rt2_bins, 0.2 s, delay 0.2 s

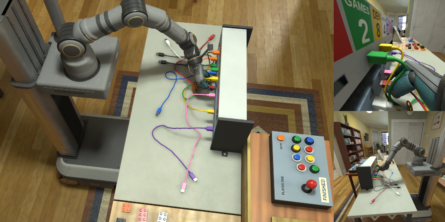R 585 23 90, 70 -12 -71, -18 -98 0, 0, tips 5 31 102, 13 51 106, 6 38 53. Base. Camera 491 -824 1262, -6 51 -86, 99 12 0

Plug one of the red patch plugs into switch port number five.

0 129 128 128 128 128 128 255 128 128 128 128 127 127 128 128 128 128 128 128
